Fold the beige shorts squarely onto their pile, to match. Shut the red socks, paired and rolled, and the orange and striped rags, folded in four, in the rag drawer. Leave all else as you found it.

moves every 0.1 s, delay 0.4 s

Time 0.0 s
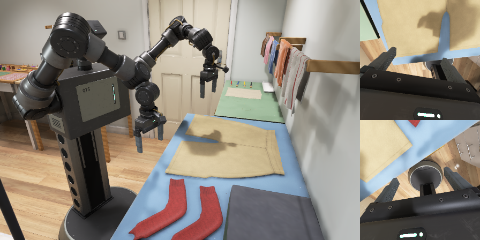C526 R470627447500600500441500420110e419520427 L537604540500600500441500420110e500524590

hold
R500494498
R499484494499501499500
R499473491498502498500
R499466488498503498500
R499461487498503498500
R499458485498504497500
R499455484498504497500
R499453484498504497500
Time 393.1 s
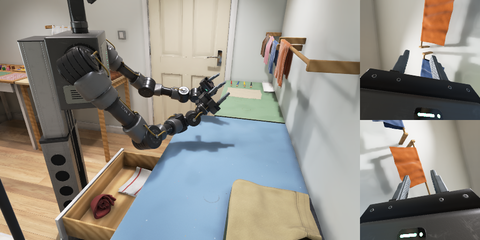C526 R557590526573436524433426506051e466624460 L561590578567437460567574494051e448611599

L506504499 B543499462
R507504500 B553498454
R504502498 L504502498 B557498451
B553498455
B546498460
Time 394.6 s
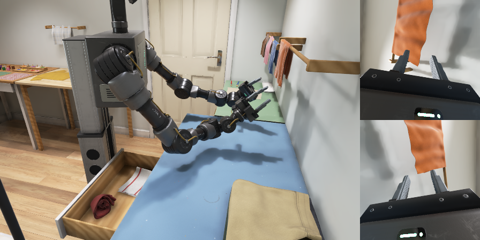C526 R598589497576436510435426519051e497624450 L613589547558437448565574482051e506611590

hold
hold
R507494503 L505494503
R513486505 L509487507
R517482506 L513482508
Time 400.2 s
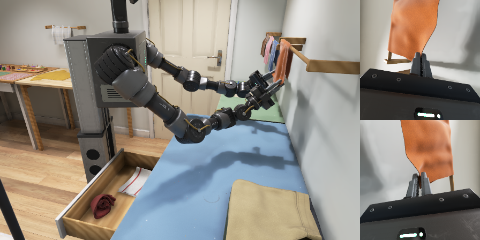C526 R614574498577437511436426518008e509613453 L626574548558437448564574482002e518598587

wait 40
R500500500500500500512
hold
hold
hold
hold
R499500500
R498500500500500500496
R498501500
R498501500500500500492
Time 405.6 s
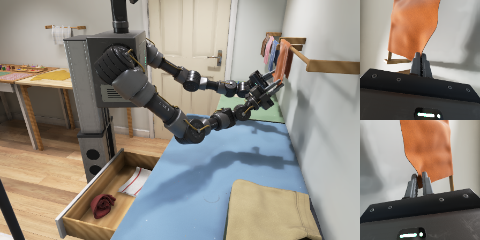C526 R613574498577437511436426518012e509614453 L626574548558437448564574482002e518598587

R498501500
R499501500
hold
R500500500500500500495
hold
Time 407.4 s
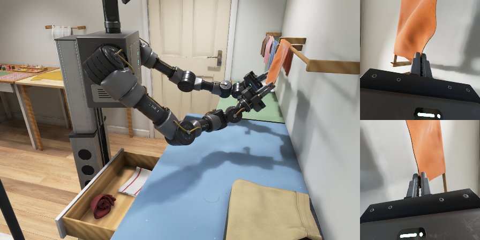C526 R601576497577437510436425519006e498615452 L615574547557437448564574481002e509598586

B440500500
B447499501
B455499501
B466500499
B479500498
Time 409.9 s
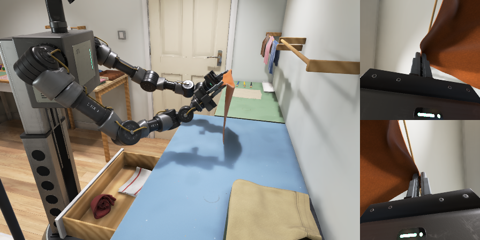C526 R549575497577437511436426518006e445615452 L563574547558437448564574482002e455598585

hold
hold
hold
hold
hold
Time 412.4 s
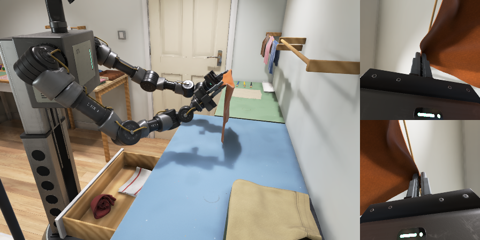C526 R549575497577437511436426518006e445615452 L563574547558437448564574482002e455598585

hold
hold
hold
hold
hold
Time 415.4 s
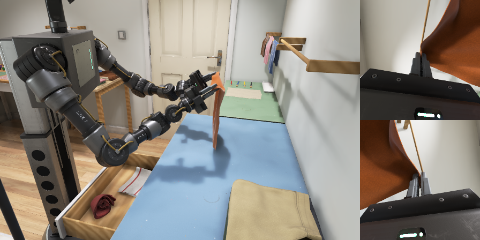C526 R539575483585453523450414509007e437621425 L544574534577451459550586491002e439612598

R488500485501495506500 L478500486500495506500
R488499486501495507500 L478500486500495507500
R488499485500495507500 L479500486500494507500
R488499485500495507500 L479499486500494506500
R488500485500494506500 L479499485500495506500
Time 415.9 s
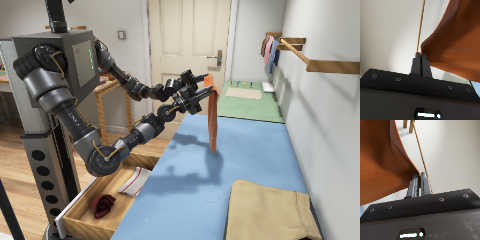C526 R533575476587463531460409504007e433620410 L534574527585461465541591496002e433617595

R488499485500494506500 L479500486500495507500
R489499485500495507500 L478500486500495507500
R488499485500495507500 L478500486500494507500
R488499485500494506500 L478500486500494506500e489510461
R488500485500494506500 L478500485500494506500
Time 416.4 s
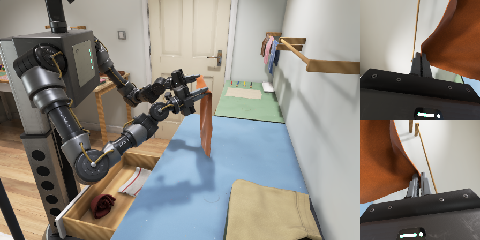C526 R526575467588474540471404500007e428614392 L522574519593472474529596500002e427625583

R488500485500495507500 L478500486500495506500
R488499486500495507500 L479500487500495506500
R492499491 L487500492500496504500
L495500497500498502500
L500500501
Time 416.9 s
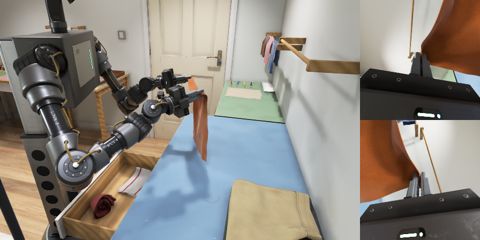C526 R521575461587483547481402498007e425607380 L512574513597482482519598502002e423629568

R501500502
hold
hold
hold
Re499496499 Le499497502
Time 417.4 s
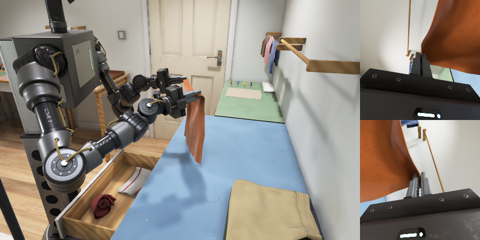C526 R519574458586487550486401497007e422601373 L508574510598487486514599503002e418630555

R501501501e498494500 Le497495504
Re497494501 L500501500e496493506
Re495494502 Le495492507
Re494493502 Le494490509
Re494491503 Le494487509
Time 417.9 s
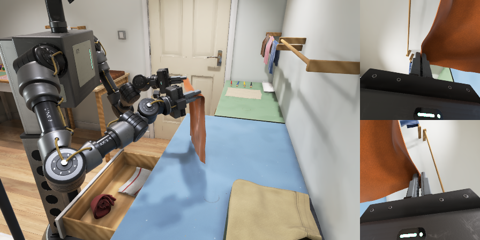C526 R519574458586487550486401497007e422600373 L508574510598487486514599503002e417629556

Re493490504 Le493486510
Re493489504 Le492484510
R499501500e492488504 Le491483511
Re492487505 Le492482510
Re493487505 Le492481510
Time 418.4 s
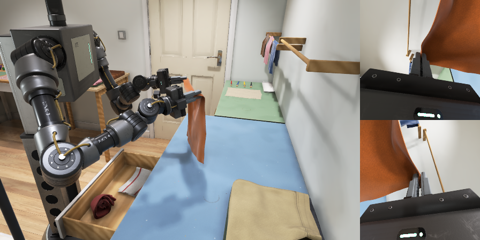C526 R519574458586487550486401497007e420596374 L508574510598487486514599503002e414624560

Re493486505 Le492481509
Re494486505 Le492480508
Re494486506 Le492480507
Re494486506 Le493480507
R500500500e495485506 Le493480506
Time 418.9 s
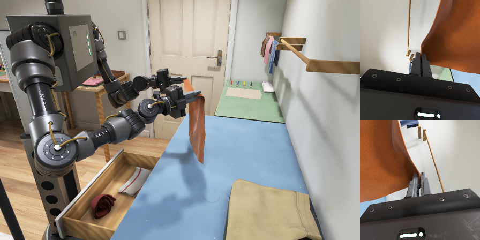C526 R518575457586487550486401497007e417591376 L508574510598487486514599503002e411617564

Re495485506 Le493480505
Re496485506 Le494480504
Re496485506 Le494480504
Re496487505 Le495483503
R500499500e497490505 L499499500e496486502
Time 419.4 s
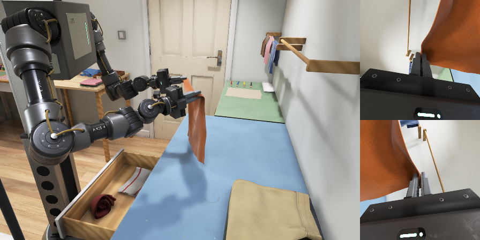C526 R519575458586487550486401497007e413582379 L508574510598487486514599503002e407605567

Re498492504 Le497489501
Re499493503 Le498490501
hold
Re499496501 Le499496500
hold
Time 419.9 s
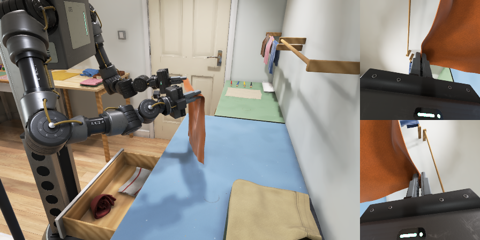C526 R519574458586487550486401497007e412577382 L507574510598487486514599503002e405598569

hold
hold
hold
hold
hold
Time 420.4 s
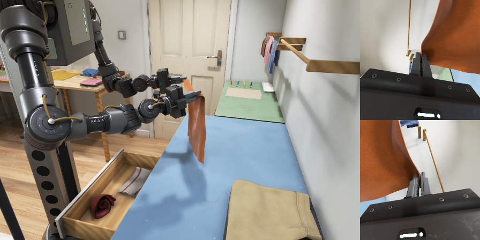C526 R519574458586487550486401497007e411574383 L507574510598487486514599503002e404595569

L501500500
R503502500500500502500 L503502501500500502500
R507505500500500503500 L506505502500500503500
R509508501499500504500 L508507502499500504500
R510509501499499504500 L510509503499500504500
R511509501499499504500 L510510503499500504500
R512509501499500504500 L511511503500500504500
R512511502499500503500 L511511502500500504500
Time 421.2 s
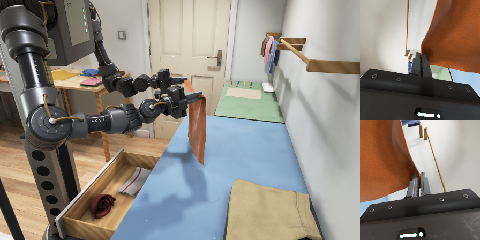C526 R520576457586489550489401497007e412574383 L509576510598489486511599503002e404595569

R513511502499500504500 L512511503499500504500
R514513502499500505500 L514513503499500505500
R515514502499500506500 L515514503499500506500
R516516503499500507500 L516516504499500507500
R518518503498500508500 L517518504498500507500
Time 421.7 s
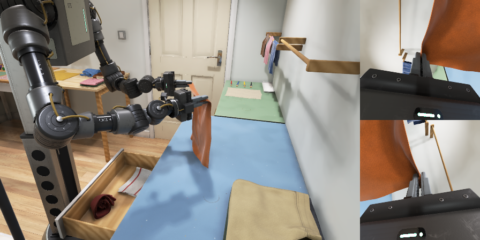C526 R527581458586496551496400499007e417574385 L515581512599496486504600501002e408594569

R519518504498500507500 L519519505498500507500
R520519505498500507500 L520519505498500507500
R520520505498500507500 L520520505499500508500
R520519504498500507500 L520520505499500508500
R518519504499500507500 L519519504499500507500
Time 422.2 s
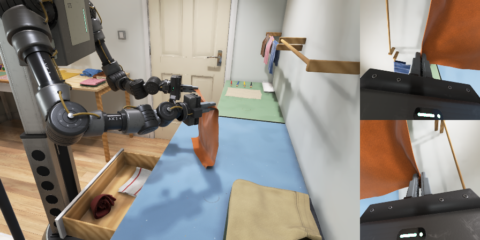C526 R534589459586506551506400501007e422573388 L522589513599505486494600499002e411593568

R518518504499500507500 L518518504498500507500
R517518504498500508500 L518517504498500507500
R518517504498501507500 L517517504499500507500
R517517504498501507500 L517517504499500507500
R516518504498500507500 L516517503499500507500
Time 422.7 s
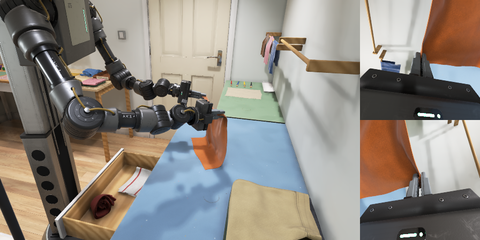C526 R544598462585517551517402503007e431573395 L533598516598517486482598497002e417590567

R516516503498500507500 L516516504498500507500
R516516504499500507500 L515516504499501507500
R516516503499500507500 L516516504499501507500
R516516503498500507500 L516516503499500507500
R516516504498500507500 L516516503498500507500
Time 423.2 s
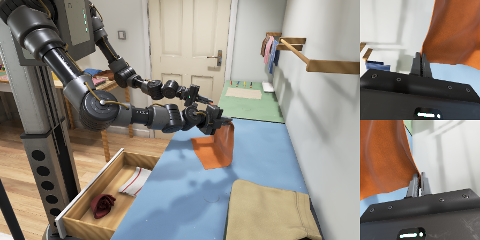C526 R553608464582529550530405506007e441570405 L542608517595529486470595494002e425586565

R516516503498500507500 L515516503498500507500
R516516503498500507500 L515516504499500507500
R514514503498500506500 L513515503499500506500
R509509503499501504500 L509509502499500504500
hold
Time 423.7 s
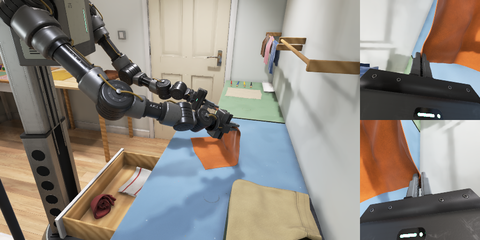C526 R562616466578539549541409508007e451564416 L550616519591539484459591491002e432581562

hold
hold
hold
hold
L500501501
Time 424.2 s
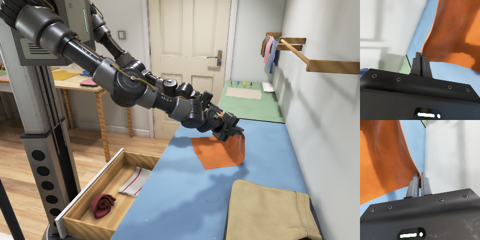C526 R566620467576545548546412510007e457559425 L554620520588544484454588490002e437577560

L500501502
hold
hold
hold
L501500500
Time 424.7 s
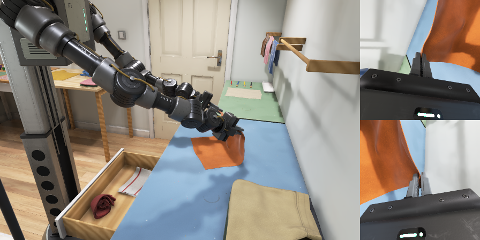C526 R566620467576545548546412509007e457559425 L554620520588544484454588490002e437577560

R499500499 L500500500
R496502497500500501500 L495501497500500501500
R491505495500500502500 L490503495500500502500
R488507493500500502500 L487506494500500502500
R487507493499500502500 L486507494499501502500
R487508493499500502500 L486508494499501502500
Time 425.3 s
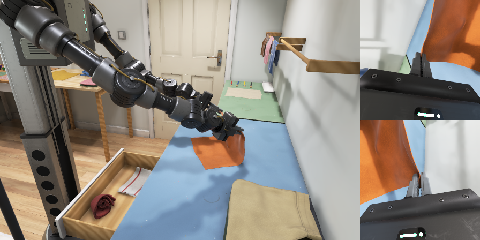C526 R565620466576545548546412509007e457560425 L554620520588545484454588490002e437577560

R487509494500500503500 L487508494499500503500
R488510494500500503500 L488509494500500503500
R488510494 L487509494
R488510495499500502500 L486510494500500502500
R487511494499500503500 L487510494499500503500
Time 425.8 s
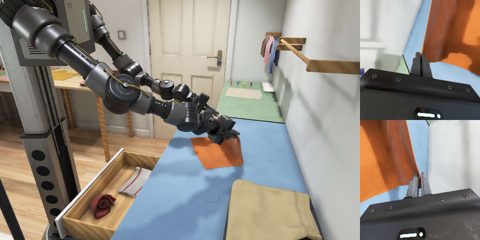C526 R560623463574548547549413510007e453563418 L548623517586547483451586490002e433581561

R487511495 L488510495
R488512495500500503500 L487512495499501503500
R488513496500500503500 L487512495499501503500
R488513495499500504500 L488513495499500503500
R487515495499500504500 L487515495500500504500
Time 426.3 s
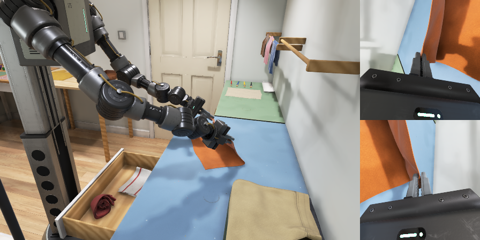C526 R553629460572552547553416511007e448567413 L541628514584551483446584489002e428584560

R487516496499500504500 L487516495500500504500
R487518496499500503500 L487516496499500504500
R488517496499500503500 L488517496499500504500
R488516496499500504500 L488516497499500504500
R489514497499500504500 L489515497499500503500
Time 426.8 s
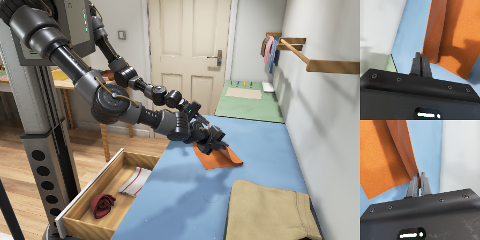C526 R548635458569556546557419512007e445568411 L536634512581555482443581489002e425585559

R489513497500500503500 L490513498499500503500
R490512498500500502500 L491512498
R491511498500500502500 L492511499500500502500
R493510499 L492510498500500502500
R493510499499500502500 L492509499500500502500
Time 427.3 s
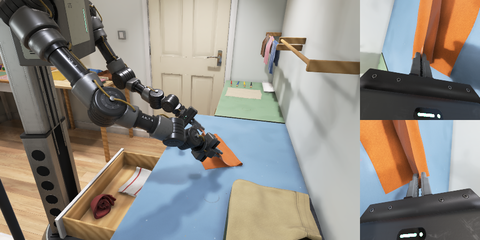C526 R542643456566561545562423513007e443570411 L530642510578560481437577487002e423587558

R493509499 L492509499500500502500
R495505499 L495506500
hold
hold
hold
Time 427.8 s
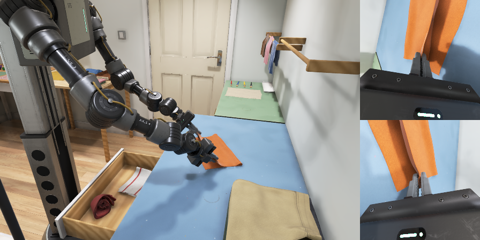C526 R538649455564563545565425513007e441572411 L526648509576563480435575487002e421587557

hold
hold
L500499499
hold
hold
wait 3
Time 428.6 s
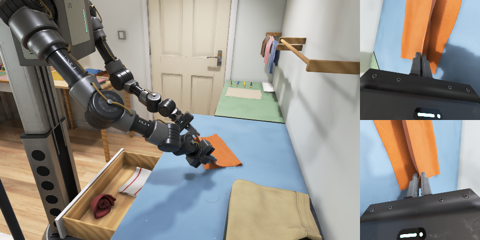C526 R537650455563563545565425513007e441572411 L525649509575563480434574487002e420588556

R502491501 L502491501500500499500
R505483502501500499500 L505482502
R508478502 L508478503500500498500
R509479502500500498500 L509479503
R511479503500500498500 L510480503500500498500
R511480503500500498500 L511480502501500498500
R513479503501500497500 L513480502501500497500
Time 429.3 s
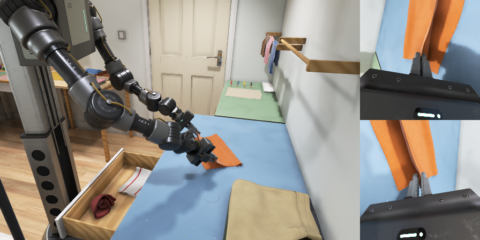C526 R538647455564563545565425513007e441572409 L525646509575563480435575487002e420588557

R514479503501500496500 L514479503501500496500
R517478503501500495500 L516478503501500495500
R518478504501500495500 L517478503501500495500
R519480504501500495500 L518481504501500495500
R520482504501500495500 L519482505501500495500
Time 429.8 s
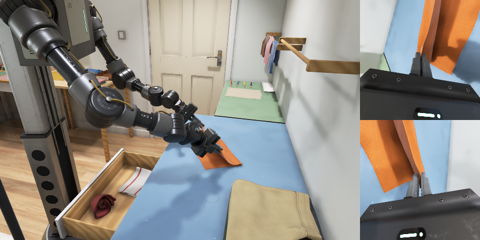C526 R543637456566560545562423513007e443569407 L531636510578560481437577488002e422587559

R520485504501500495500 L519486504501500495500
R518490504501500495500 L519490504501500495500
R516495504501500495500 L519495504500500496500
R516497504501500495500 L519498504500500497500
R515498503501501495500 L519499504500500497500
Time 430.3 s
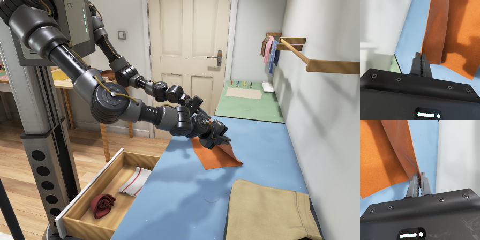C526 R552627458570554546556418511007e447566409 L539626512582554482444582489002e427584560

R515498503501501495500 L518500504501500497500
R514499503501500495500 L519501504
R513500504501500495500 L519501504501500498500
R510504505501501497500e514489535 L520502504500500497500
R509500503500501496500e512489537 L519504504
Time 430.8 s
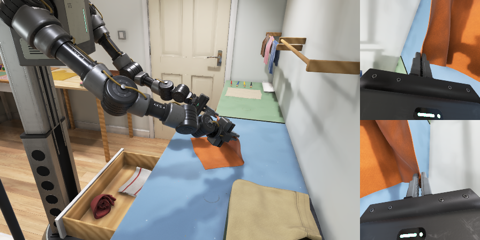C526 R560624460575547547549413509007e452563417 L549623514586548482450586490002e434579558

R507496500e507493525 L512503503500500499500
Re502497511 L504500501
R500498500
hold
hold
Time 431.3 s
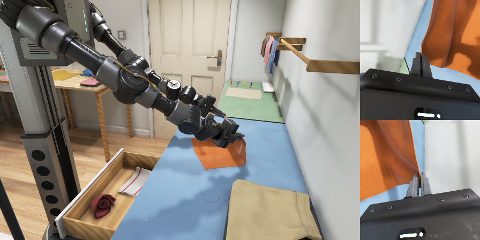C526 R567624462578540548541409508007e460557435 L559624516588545483453588491002e445568551

hold
hold
hold
hold
hold
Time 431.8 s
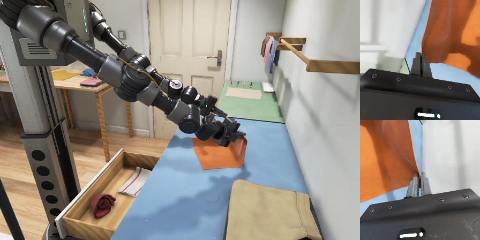C526 R567623462579539547541409508007e459558435 L560624516588545483454588491002e445568551

hold
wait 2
R494505499501501502500 L494500498500501500500
R488503496500502503500 L488499497500502501500
R483500494499502504500e481514447 L483500496500502502500
R483497494499502504500e482511459 L482498496500502502500
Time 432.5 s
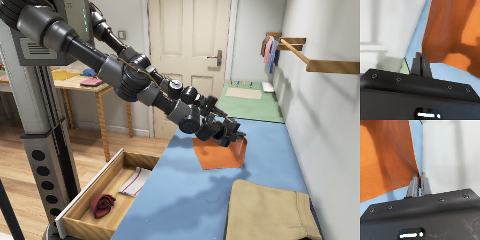C526 R567623462579540547541409508007e459558434 L560624516588545483453588491002e445568551

R483500495499501504500 L482500496500503502500
R484503496499502504500 L484501497500503502500
R485503497500502504500 L484501497499503502500
R484504497500502505500 L484500496499503501500
R483505496500501504500 L483503496499502502500
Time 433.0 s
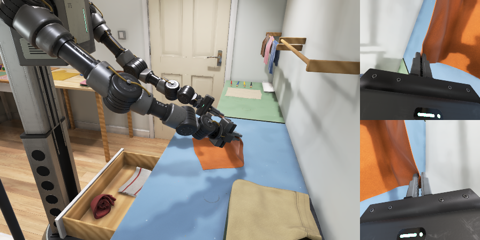C526 R561624460578544544546412507007e452563415 L553624515586547480451587492002e438576558

R482508495499501504500 L482505496500501503500
R481511496499500504500 L482510496500500504500
R482512497499500504500 L482513496499500504500
R482515497500500505500 L483515496499500504500
R484515497500500504500 L484515497499500504500
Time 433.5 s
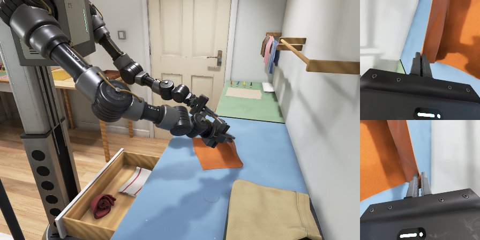C526 R554625458576550541552415506007e447565408 L546625513584549476448585494002e433581562

R485516497500500504500 L485516497500500504500
R486517498499500504500 L486516498500500504500
R487517498499500504500 L486517498500500504500
R488518498499500503500 L487518498499500504500
R488518498500500503500 L489518498499500503500
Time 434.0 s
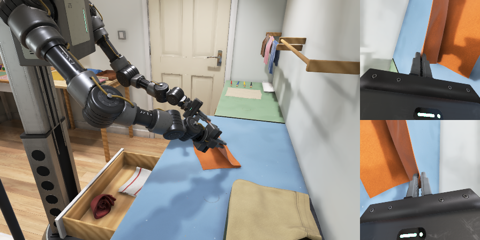C526 R545632456572556541558419507007e443567403 L537631511580555476442581493002e427584563

R490517499500500503500 L491516499500500503500
R492514499500500503500 L492514499500500503500
R493513499 L493513499
R494512499500500502500 L493513500500500502500
R494511500499500502500 L494511500500500502500
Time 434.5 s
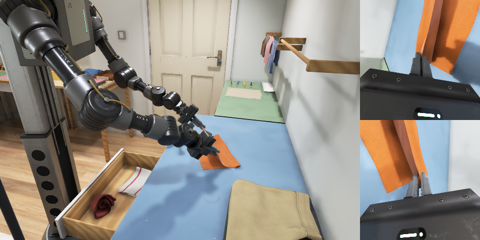C526 R538641455569561540563423508007e440570403 L530640510576560475437577492002e424586561

R495510499499500502500 L495510500
R496509500 L497508500499500501500
R498506500500500501500 L498505500
L499502500500500501500
hold
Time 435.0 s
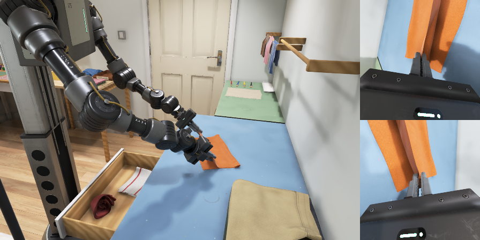C526 R535647455567563540566425508007e439571405 L527646510574562475434575492002e423587561

hold
hold
hold
R503491500500500499500 L503492501500500499500
R506483501 L506483501
